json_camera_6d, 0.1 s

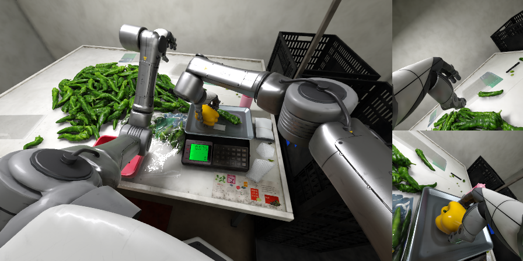R 45 -76 722, 10 65 75, 58 -65 49, 64, tips 11 6 134, 25 87 135, 7 87 135, -11 86 131. L -120 -354 737, 13 20 97, -35 92 -14, 51, tips 13 -17 134, 25 -84 136, 7 -84 135, -11 -84 131. Camera 636, 0 -66 -75
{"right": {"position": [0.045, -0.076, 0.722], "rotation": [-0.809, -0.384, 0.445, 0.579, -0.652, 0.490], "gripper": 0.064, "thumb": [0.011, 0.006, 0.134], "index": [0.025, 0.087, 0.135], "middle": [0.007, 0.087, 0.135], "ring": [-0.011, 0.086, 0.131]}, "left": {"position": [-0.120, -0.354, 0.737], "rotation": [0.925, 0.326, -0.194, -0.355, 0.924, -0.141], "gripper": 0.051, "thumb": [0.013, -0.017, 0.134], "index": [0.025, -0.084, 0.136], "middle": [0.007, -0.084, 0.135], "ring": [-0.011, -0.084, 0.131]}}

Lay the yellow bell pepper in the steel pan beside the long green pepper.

{"right": {"position": [0.048, -0.068, 0.734], "rotation": [-0.809, -0.384, 0.445, 0.579, -0.652, 0.489], "gripper": 0.050, "thumb": [0.008, 0.024, 0.133], "index": [0.024, 0.077, 0.134], "middle": [0.007, 0.082, 0.134], "ring": [-0.011, 0.084, 0.131]}, "left": {"position": [-0.120, -0.354, 0.737], "rotation": [0.925, 0.326, -0.194, -0.355, 0.924, -0.141], "gripper": 0.051, "thumb": [0.013, -0.017, 0.134], "index": [0.025, -0.084, 0.136], "middle": [0.006, -0.084, 0.135], "ring": [-0.011, -0.084, 0.131]}}
